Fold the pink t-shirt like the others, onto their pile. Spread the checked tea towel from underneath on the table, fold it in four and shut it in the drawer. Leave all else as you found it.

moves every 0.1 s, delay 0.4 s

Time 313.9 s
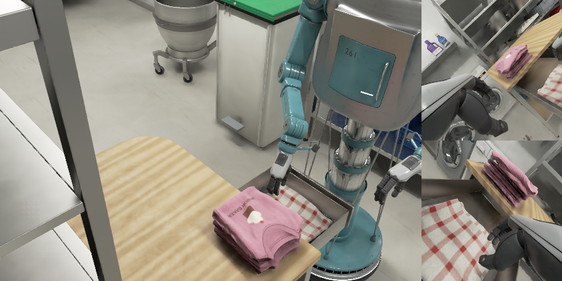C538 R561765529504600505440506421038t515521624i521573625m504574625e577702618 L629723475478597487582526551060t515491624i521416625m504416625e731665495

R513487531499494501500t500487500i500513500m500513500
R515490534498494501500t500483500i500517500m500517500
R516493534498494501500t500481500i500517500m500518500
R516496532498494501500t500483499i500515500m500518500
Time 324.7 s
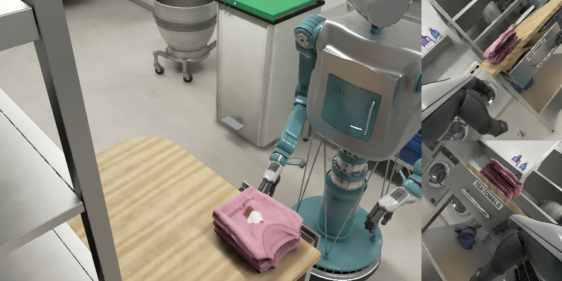C538 R551790537476590463451456425096t515488623i521605624m504605625e601734636 L629754475478597487582526551060t515491624i521416625m504416625e730705509

R490501490499501500500m500503500
R490501490499501500500
R491502491
R491501491499501501500m500503499
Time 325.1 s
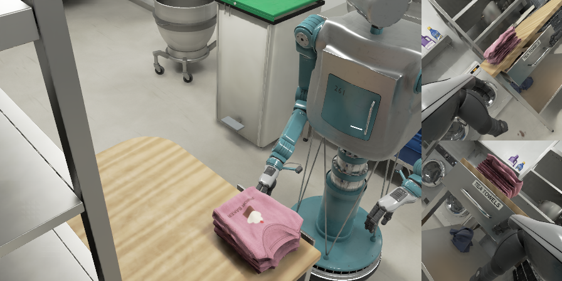C538 R547791532473588461450453427096t515488623i521605624m504606625e600735630 L629754475478597486582526551060t515491624i521416625m504416625e730705509

R492501492
R492501492
R492501493500500500500m500503499
R493501494499501500500
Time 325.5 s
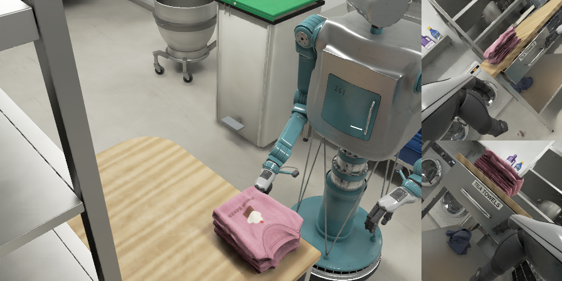C538 R542791528472587460450452428096t515488623i521605624m504607626e598736625 L629754475478597487582526551060t515491624i521416625m504416625e730705509

R496500496
R499500498
hold
Rm500502500
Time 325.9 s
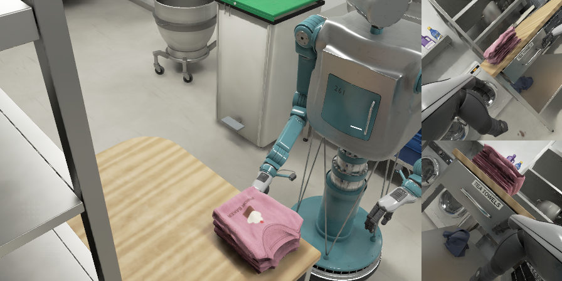C538 R539792525471587460450450429096t515488623i521605624m504607625e597736621 L629754475478597487582526551060t515491624i521416625m504416625e730705509

hold
hold
hold
hold
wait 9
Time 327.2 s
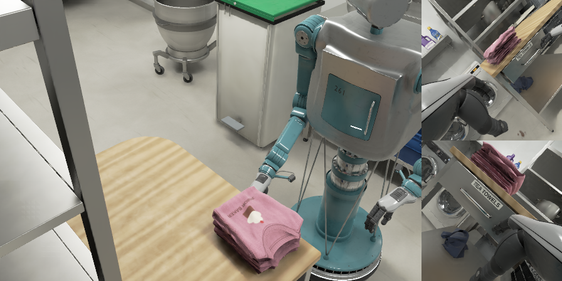C538 R538792524471586459449450430096t515488623i521605624m504606625e597736619 L629754475478597487582526551060t515491624i521416625m504416625e730705509

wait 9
R498500498m499502500
R496501497
R495501496
R495500496m500502500
R495500495
R495500495
R495501496
R495500496
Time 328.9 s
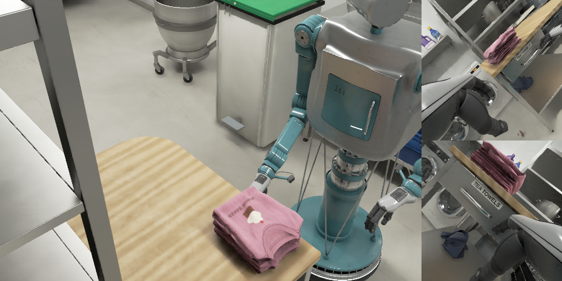C538 R537792523471586459449450430096t515488623i521605624m504607625e596736618 L629754475478597487582526551060t515491624i521416625m504416625e730705509

R496500496m500502499
R496500496
R497501497
R497501497
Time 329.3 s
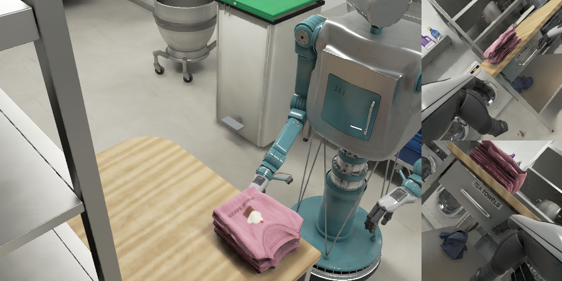C538 R535792521471586459449450430096t515488623i521605624m504606626e594737617 L629754475478597487582526551060t515491624i521416625m504416625e730705509

R497500497
R497500497
R497500497m500503500
R497500498
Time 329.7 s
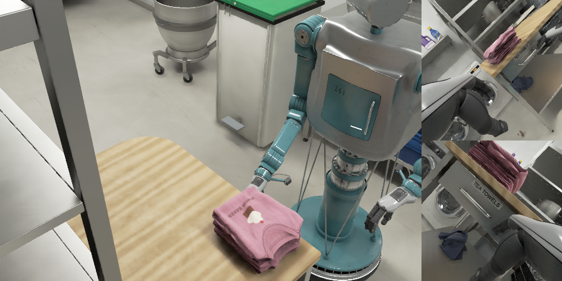C538 R534792520471586459449450430096t515488623i521605624m504606625e592737615 L629754475478597487582526551060t515491624i521416625m504416625e730705509

R497501498
R497501497
R497500497
R497500497
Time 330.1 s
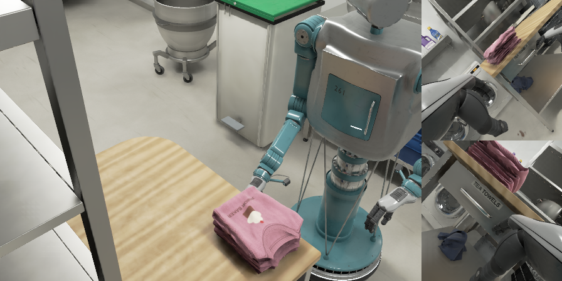C538 R533792519471586459449450430096t515488623i521605624m504606625e591737614 L629754475478597487582526551060t515491624i521416625m504416625e730705509

R496501496
R496501496m500506499
R500501500
Rm499509498
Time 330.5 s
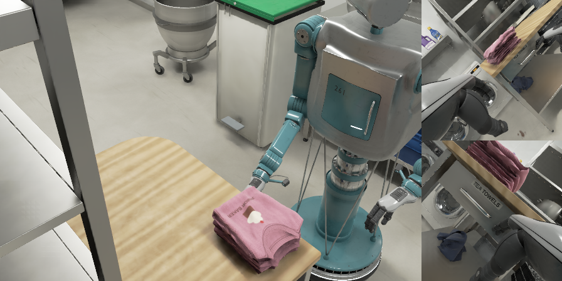C538 R532792518470586459449449430096t515488623i521605624m504605626e591736613 L629754475478597486582526551060t515491624i521416625m504416625e730705509

Rm499509498
hold
R499500499m499508499
hold
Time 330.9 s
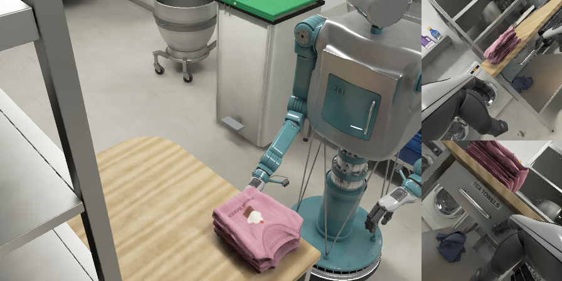C538 R531792518470586459449449431096t515488623i521605624m505603626e591736613 L629754475478597486582526551060t515491624i521416625m504416625e730705509

Rm499508499
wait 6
Rm500508498
hold
hold
hold
hold
hold
Rm499508498
hold
hold
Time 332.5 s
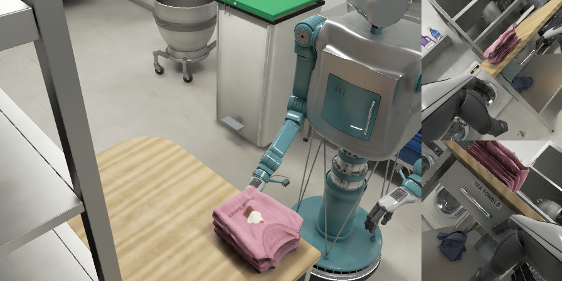C538 R532792518471586459449450430096t515488623i521605624m504606625e591737614 L629754475478597486582526551060t515491624i521416625m504416625e730705509

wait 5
R504499505
R509499511501499500500
R514499518m500502500
R515498521502500499500m501495501
R514497522m501493502
R512495523502500499500
R512494524503500498500
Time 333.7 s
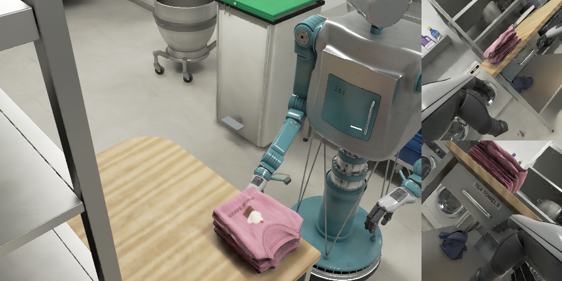C538 R534792521471587459450450429096t515488623i521605624m503614624e592737616 L629754475478597487582526551060t515491624i521416625m504416625e730705509

R511492526503501498500
R509490527503501498500
R507489528503501498500
R505487529503501497500
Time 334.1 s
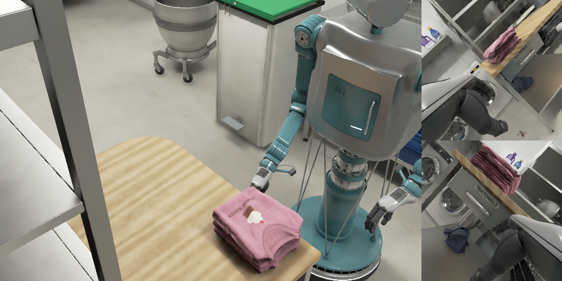C538 R540790531472588462449453428096t515488623i521605624m504607625e596736627 L629754475478597487582526551060t515491624i521416625m504416625e730705509

R504485530503501497500
R502483530503500498500
R500482530503500498500
R497482529503501498500
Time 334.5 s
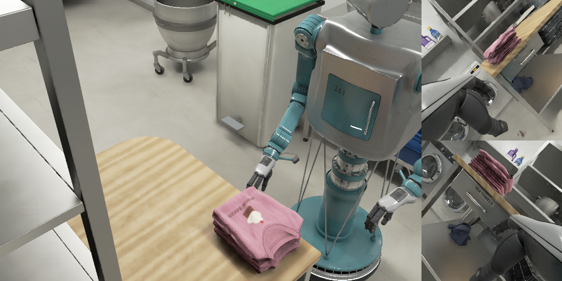C538 R544786543475591466446458427096t515488623i521605624m504607626e598733639 L629754475478597487582526551060t515491624i521416625m504416625e730705509

R496482528503501498500
R495482526503501498500
R494482524503501498500
R493483521
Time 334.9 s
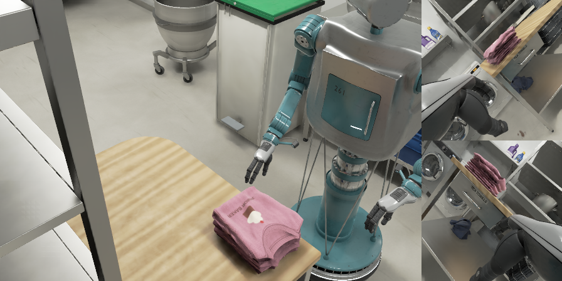C538 R545778556478593471444463426096t515488623i521605624m504607626e596728653 L629754475478597487582526551060t515491624i521416625m504416625e730705509

R493486517502500499500e485485518
R496492510
hold
R500500501
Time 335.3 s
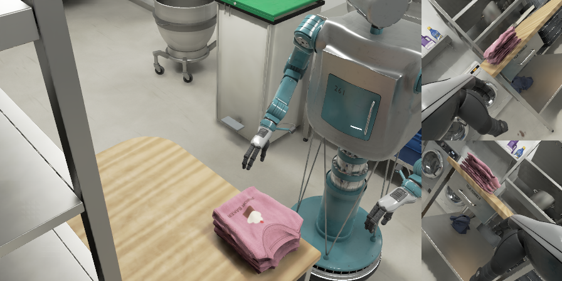C538 R543770567480595475442468425096t515488623i521605624m504607626e591721664 L629754475478597487582526551060t515491624i521416625m504416625e730705509

hold
hold
hold
hold
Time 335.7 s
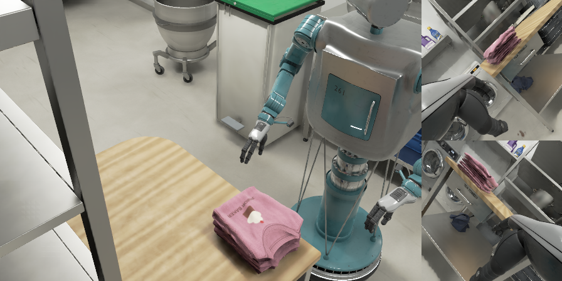C538 R541767571481595476442469424096t515488623i521605624m504607626e587717669 L629754475478597487582526551060t515491624i521416625m504416625e730705509

hold
hold
hold
hold
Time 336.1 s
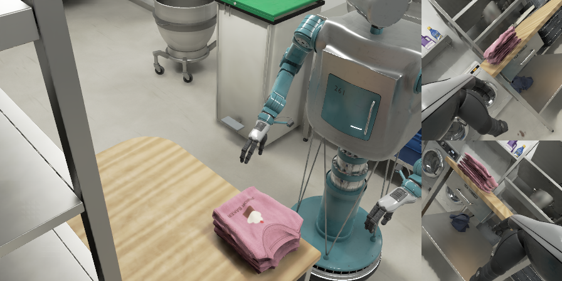C538 R541767571481595476442469424096t515488623i521605624m504607626e588717669 L629754475478597487582526551060t515491624i521416625m504416625e730705509

hold
hold
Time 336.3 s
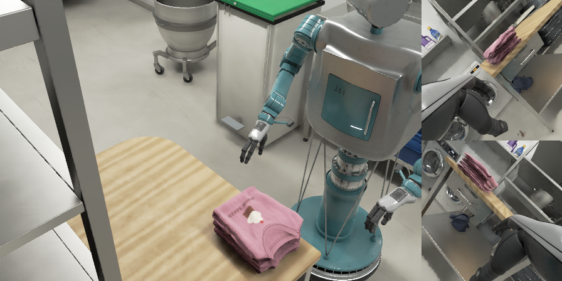C538 R541767571481595476442469424096t515488623i521605624m504607626e588717669 L629754475478597487582526551060t515491624i521416625m504416625e730705509

hold
hold
hold
hold
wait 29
done
